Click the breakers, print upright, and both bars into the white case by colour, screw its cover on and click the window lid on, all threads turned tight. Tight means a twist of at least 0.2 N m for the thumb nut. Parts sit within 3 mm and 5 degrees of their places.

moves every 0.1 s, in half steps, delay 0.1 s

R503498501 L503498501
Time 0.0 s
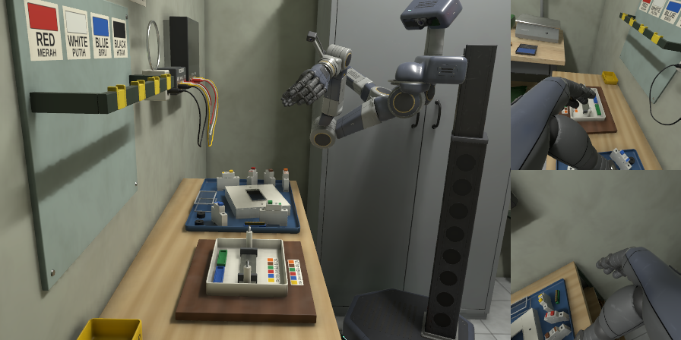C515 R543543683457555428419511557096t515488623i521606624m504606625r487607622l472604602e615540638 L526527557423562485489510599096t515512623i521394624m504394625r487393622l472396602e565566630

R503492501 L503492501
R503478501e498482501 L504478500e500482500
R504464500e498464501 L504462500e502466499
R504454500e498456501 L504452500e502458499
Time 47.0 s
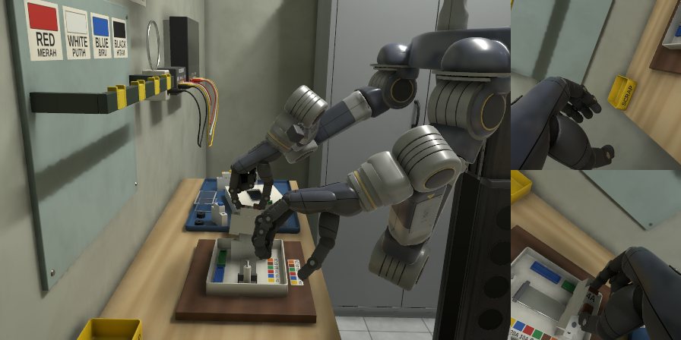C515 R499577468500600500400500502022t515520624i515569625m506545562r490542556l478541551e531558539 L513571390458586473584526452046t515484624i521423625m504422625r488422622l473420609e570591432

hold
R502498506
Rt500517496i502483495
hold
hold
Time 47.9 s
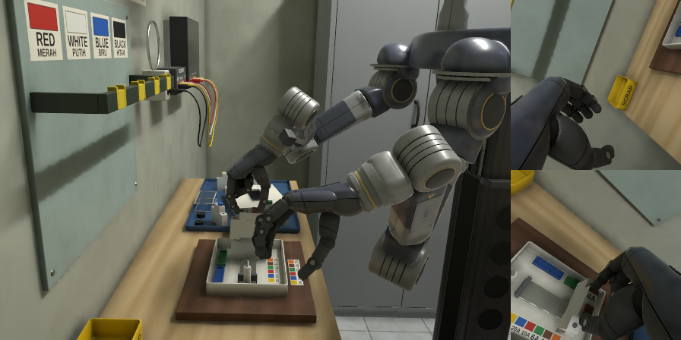C515 R498581468510599503400510502022t514520624i515569625m506545562r490542556l478541551e531558537 L513570390458586473584526453046t515484624i521423625m504422625r488422622l473420609e570591432

R504532505
R503522507
R501518508498500501500
R503518507496500500500
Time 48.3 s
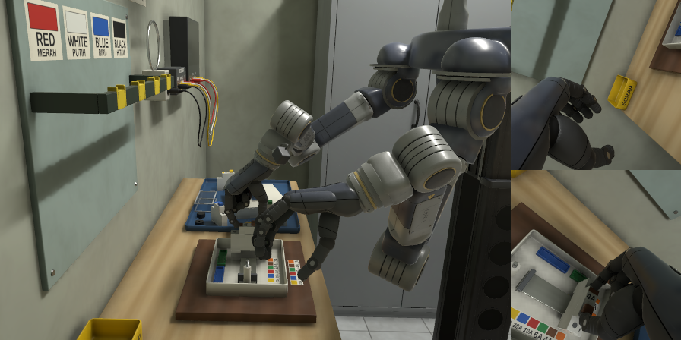C515 R498588468512599507401512502022t514520624i515569625m506545562r490542556l478541551e532560537 L513570390458586473584526453046t515484624i521423625m504422625r488422622l473420609e570591432

R503516507492500501500
R501514508492500501500
R501512508492500501500
R503510507491500500500e504510520
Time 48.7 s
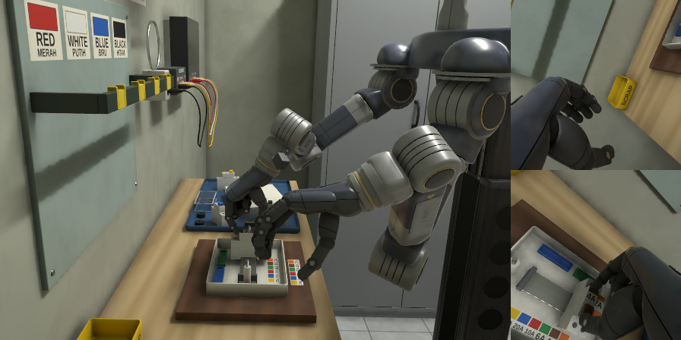C515 R498592469512599502401512502022t514520624i515569625m506545562r490542556l478541551e534564540 L513571390458586473584526453046t515484624i521423625m504422625r488422622l473420609e570591432

R502508506
R502506504
hold
hold
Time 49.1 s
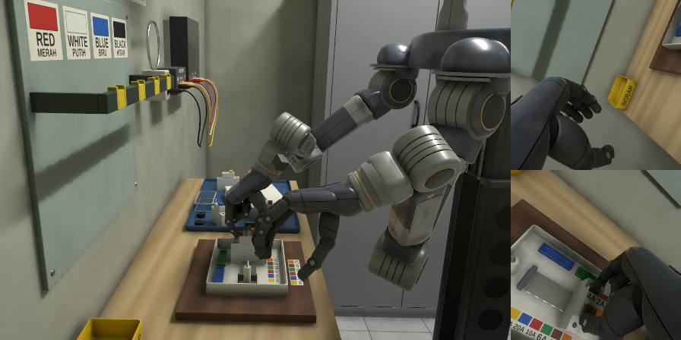C515 R498594470512599498401512501022t514520624i515569625m506545562r490542556l478541551e535565543 L513570390458586473584526452046t515484624i521423625m504422625r488422622l473420609e570591432

hold
Rt501509499i501492498
R501498502t500499500i500499500
R503498503499500503500t500498500i500501500
R505498502500500504500t500497500i500503500
R507498501501500508500t500497500i500504500
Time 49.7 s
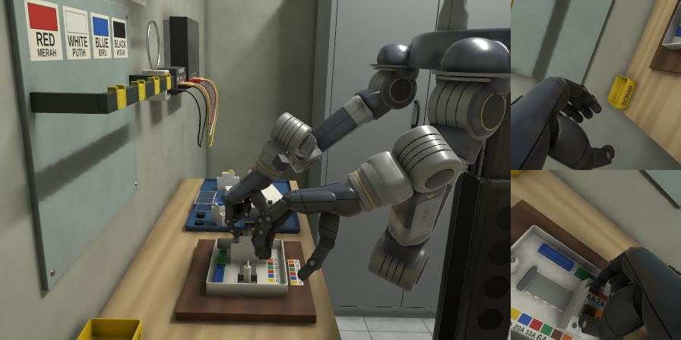C515 R498594470511599498401511501025t514517624i515570625m506545562r490542556l478541551e535566543 L513571390458586473584526453046t515484624i521423625m504422625r488422622l473420609e570591432

R507498501501500513500t500493500i500510500m500499503r500499502l500499501
R507500501501500513500t500493500i500510500m500499507r500497503l501497503
R508502503502500510500t500497500m500498507r500499506l500498505
R505506502501500508500t501500500m500500506r500499504
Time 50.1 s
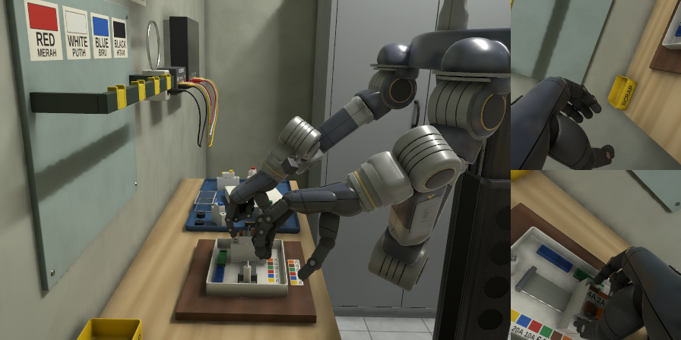C515 R499595469503600499400503501036t514511624i515580625m506543567r490540559l479539553e536567544 L513570390458586473584526453046t515484624i521423625m504422625r488422622l473420609e570591432

R503510503m500500505r500500503l500500502
R503510503m500501504r500500502l501500502
R503510501r500500502
Rr500500502l501500502
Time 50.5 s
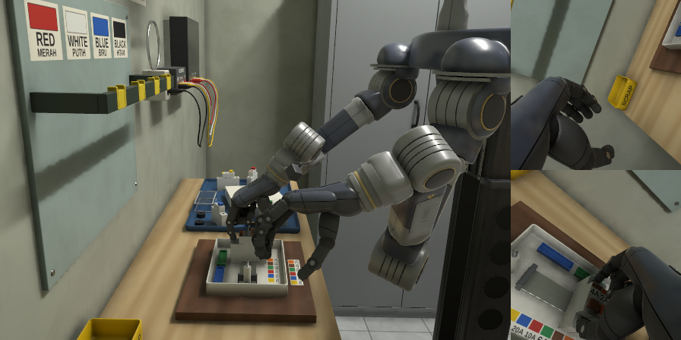C515 R499597470500600500400500501036t515512624i515582625m506543573r490540563l479539557e537568544 L513570390458586473584526453046t515484624i521423625m504422625r488422622l473420609e570591432

Rr500500502l500500502
Rr500500502
hold
Rt500504500i500496500l500500501
Rt500505500i500495500
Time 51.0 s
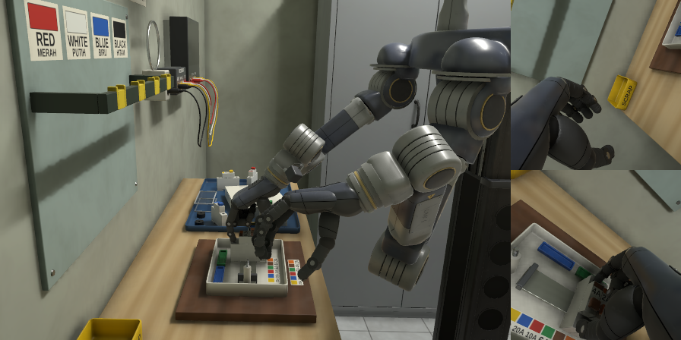C515 R499597469500600500400500501036t515512624i515582625m506544574r490540566l478539559e537568544 L513570390458586473584526453046t515484624i521423625m504422625r488422622l473420609e570591432

Rt500505500i500495500
Rt500504500i500495500
Rt500504500i500495500
Ri500495500
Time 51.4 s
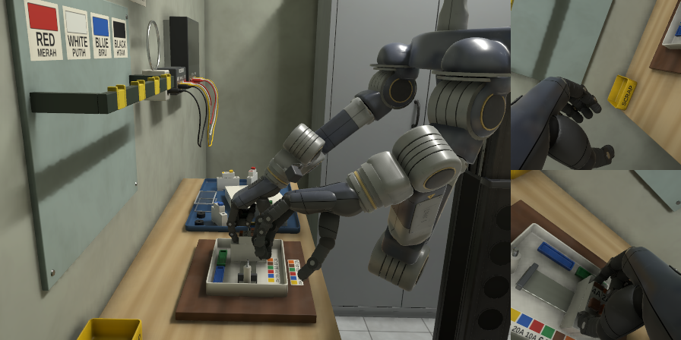C515 R499597470500600500400500501028t515517624i515576625m506544574r490540566l478539560e537568544 L513570390458586473584526453046t515484624i521423625m504422625r488422622l473420609e570591432

Rt500504500i500495500
Ri501495499
Rt501510498i502489498m500500498r500500498l501501498
Rt501516496i502483496m500500497r500500497
Rt501517496m500500497l501501497
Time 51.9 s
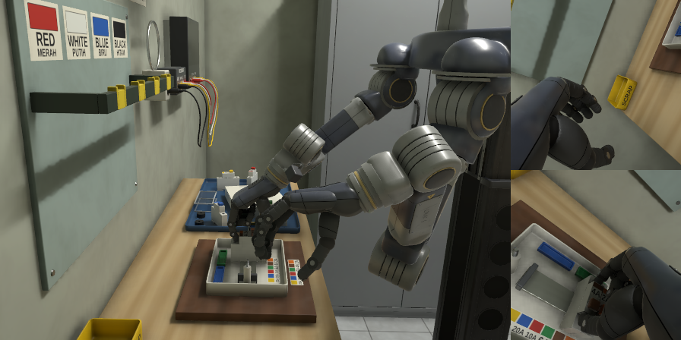C515 R499597470500600500400500501025t515519624i515574625m506544573r490540565l479539559e537568544 L513570390458586473584526453046t515484624i521423625m504422625r488422622l473420609e570591432

Rt501517497i502482496m500500497r500500497
Rm500500497r500500497l500500498
Rm500500497l500500498
R502500504m500500497r500500497l500500498
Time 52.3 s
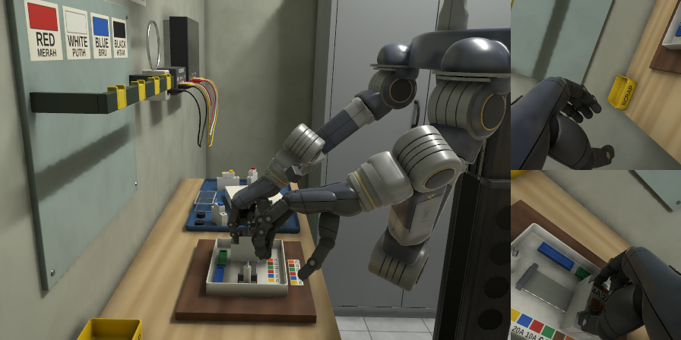C515 R499597470500600500400500501024t515520624i515573625m506544569r490540561l479540556e537568544 L513570390458586473584526453046t515484624i521423625m504422625r488422622l473420609e570591432

R502504504
R503508501m500500497r500501497l500501498
R503516501
R502524504
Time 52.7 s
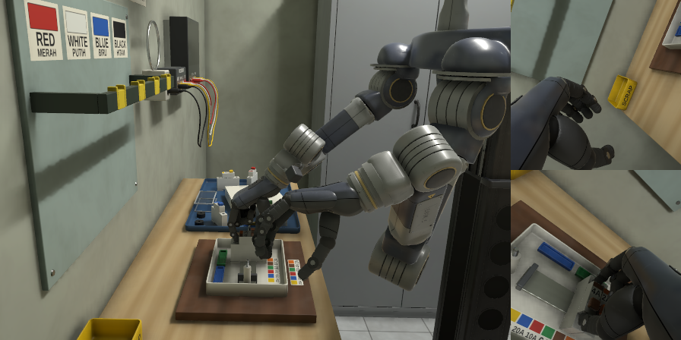C515 R499597469500600499400500501024t515520624i515573625m506544565r490541558l478541553e538568545 L513570390458586473584526453046t515484624i521423625m504422625r488422622l473420609e570591432

R502532504m500501498r500501498l500501498
R502536504
R502536504
R503534503r499502499
